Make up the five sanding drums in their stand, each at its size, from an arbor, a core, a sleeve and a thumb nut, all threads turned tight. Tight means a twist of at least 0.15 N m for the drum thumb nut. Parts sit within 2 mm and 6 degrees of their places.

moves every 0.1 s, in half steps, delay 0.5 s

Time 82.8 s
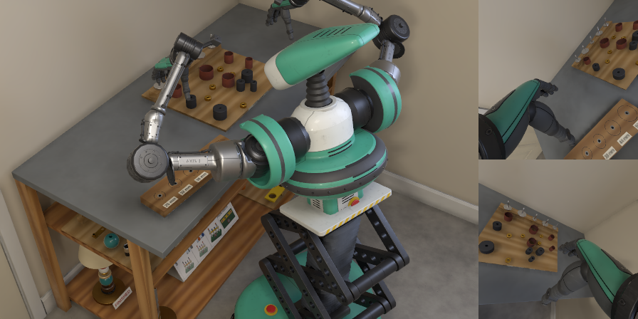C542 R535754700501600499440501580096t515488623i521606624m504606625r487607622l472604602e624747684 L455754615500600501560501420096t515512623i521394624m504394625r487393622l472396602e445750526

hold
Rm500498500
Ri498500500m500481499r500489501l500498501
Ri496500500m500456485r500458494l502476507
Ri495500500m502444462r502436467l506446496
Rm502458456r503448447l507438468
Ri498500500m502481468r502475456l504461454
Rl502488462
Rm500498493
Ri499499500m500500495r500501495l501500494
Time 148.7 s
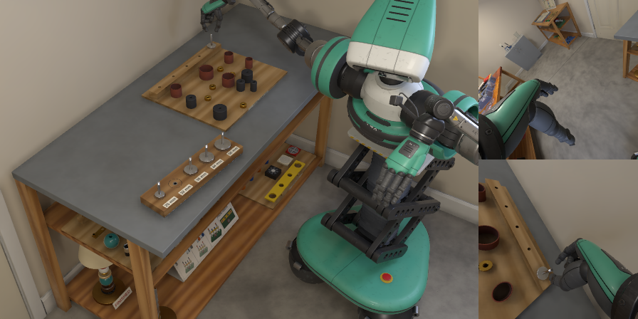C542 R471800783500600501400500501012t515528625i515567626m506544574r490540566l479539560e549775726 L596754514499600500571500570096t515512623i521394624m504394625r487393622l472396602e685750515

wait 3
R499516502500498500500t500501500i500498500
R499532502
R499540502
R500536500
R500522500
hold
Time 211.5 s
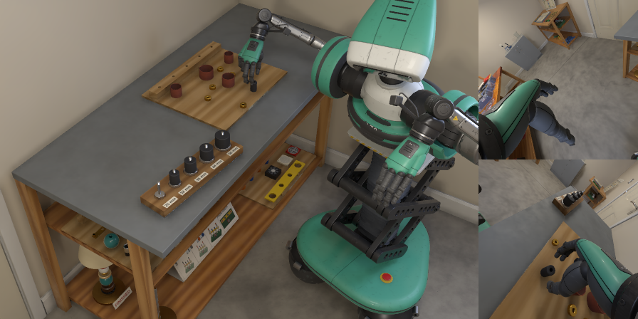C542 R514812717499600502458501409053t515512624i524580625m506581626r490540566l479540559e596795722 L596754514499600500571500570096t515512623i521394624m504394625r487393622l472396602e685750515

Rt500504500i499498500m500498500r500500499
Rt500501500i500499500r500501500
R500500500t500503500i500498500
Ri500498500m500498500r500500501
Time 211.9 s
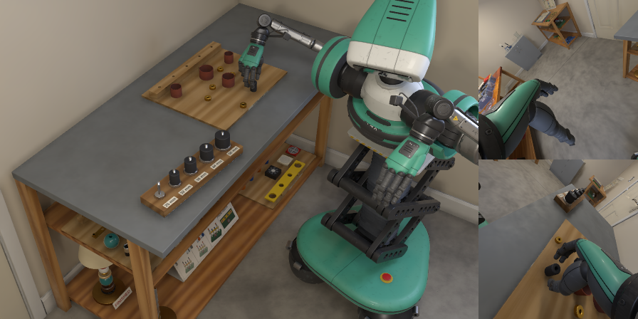C542 R514818717500600501457501410043t515517624i524575625m506576625r490540566l479540559e597797721 L596754514499600500571500570096t515512623i521394624m504394625r487393622l472396602e685750515

Rt500505500i500495500m500496500
Ri500495500m500496500
Rt500505500i500495500m500496500
Rt500504500i500495500m500496500
Rt500504500i500495500m500496500
Rt500505500i500495500m500496500
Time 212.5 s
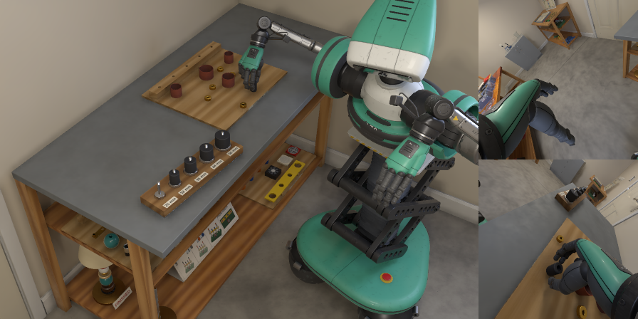C542 R514820717500600501457501410037t515521624i524572625m506573625r490541566l479540559e597798720 L596754514499600500571500570096t515512623i521394624m504394625r487393622l472396602e685750515

Rt500505500i500495500m500496500
Rt500500499i500499500m500496500
Rt500499499m500495500
Rt501507498i499496498m500499499r500500499
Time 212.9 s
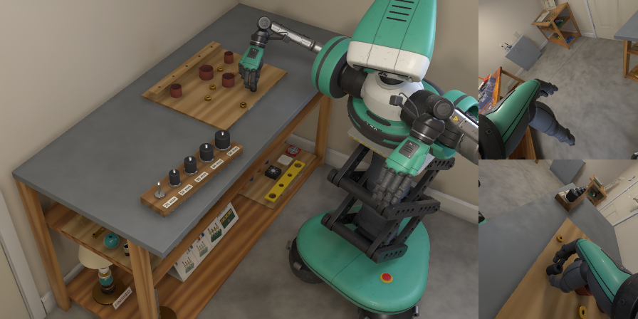C542 R514820717500600501457501410026t515526624i524566625m506568625r490540566l479540559e597798720 L596754514499600500571500570096t515512623i521394624m504394625r487393622l472396602e685750515

Rt501514497i499494498m500498498r500500497l500500498
Rt501512498i500495499m500500499
Rt501511498m500497499r500500497l501500497
R498494499i499493498m500496498r500500497
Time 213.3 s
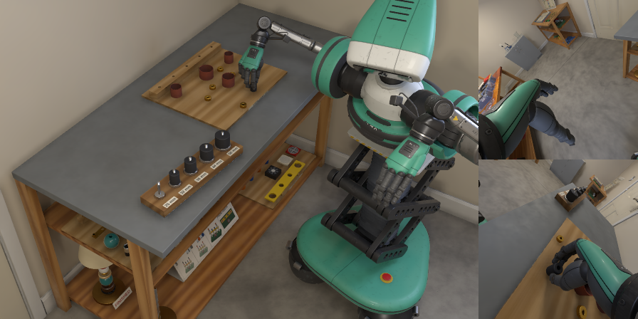C542 R514820717500600501457501410020t515528625i524563626m506564625r490540566l479540559e597798720 L596754514499600500571500570096t515512623i521394624m504394625r487393622l472396602e685750515

R496476492m500495498r500500497l501501498
R492458481t501510497r500500497l500500498
R479462454t501511497r500500497l500500498
R467474431l500500498
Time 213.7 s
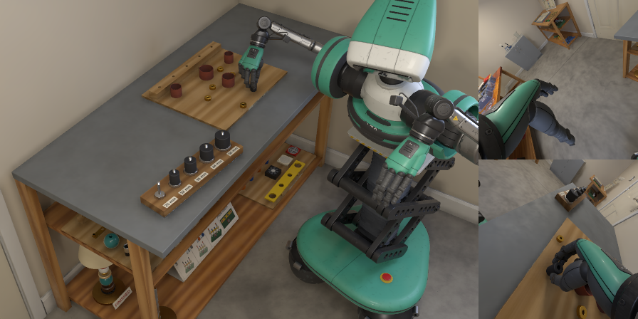C542 R514820717500600501457501410018t515530624i524563625m506564625r490540564l478540558e597798720 L596754514499600500571500570096t515512623i521394624m504394625r487393622l472396602e685750515

R459484417i499493498r500501497l500501498
R456486415l500501498
R458488416t502512497e456492512
R461490419t502514496i498492497m500495498r499501499l500501499
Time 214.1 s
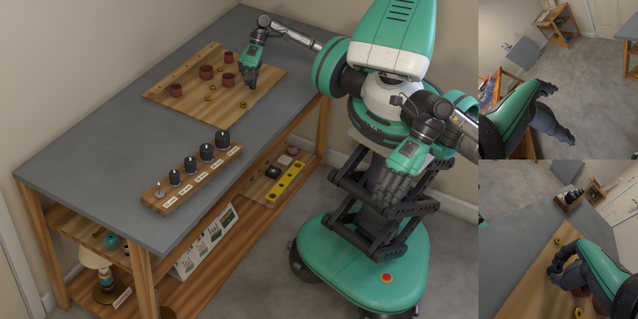C542 R513816715500600501457501410018t515530624i524562626m506563625r490540561l479540555e596797721 L596754514499600500571501570096t515512623i521394624m504394625r487393622l472396602e685750515

R469492432t502515496i498491497m499494498l500501499
R477492450r499501499
R489494474r500501499
Rr500502499
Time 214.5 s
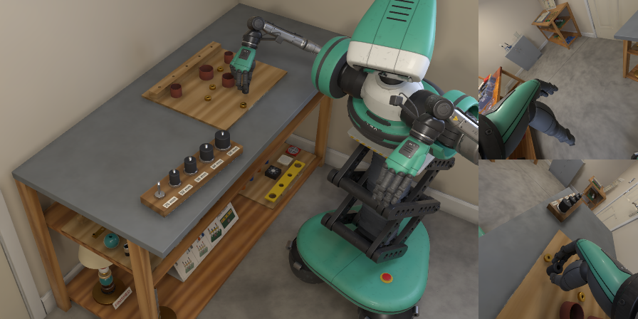C542 R505812699500600501457501410018t515530624i524562625m506563625r491541558l479541552e589797723 L596754514499600500571500570096t515512623i521394624m504394625r487393622l472396602e685750515

R500500500
hold
R497500498
R486496475
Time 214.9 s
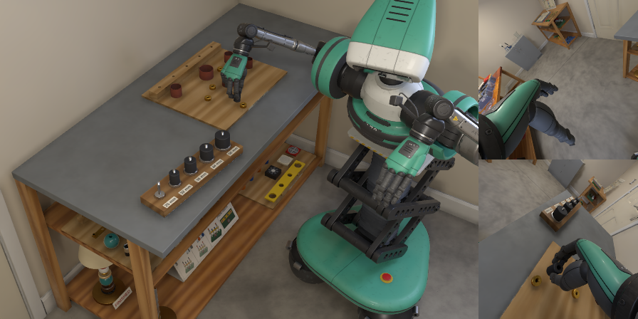C542 R499810685500600501457501410017t515530624i524562625m506563624r490541557l478542551e580795725 L596754514499600500571500570096t515512623i521394624m504394625r487393622l472396602e685750515

R473492445
R461488419
R453486405e419470505
R451484399
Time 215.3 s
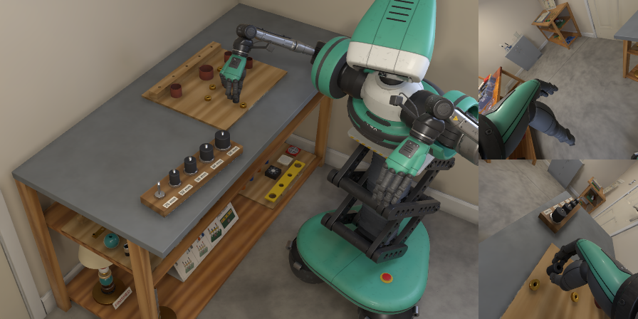C542 R498810684500600501457501410017t515530624i524562625m506563624r490543556l478542551e580795725 L596754514499600500571501570096t515512623i521394624m504394625r487393622l472396602e685750515

R450486396
R450486396
R449484397
R449484397
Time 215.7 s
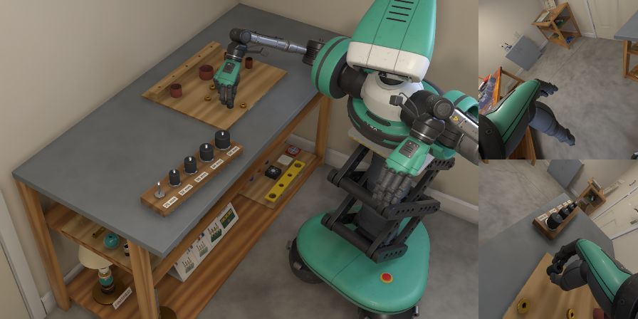C542 R492808672500600501457501410017t515530624i524562625m506563624r490543556l478542551e572793726 L596754514499600500571501570096t515512623i521394624m504394625r487393622l472396602e685750515

R449484397e409434468
R450484396
R450486396499500502500
R449482397
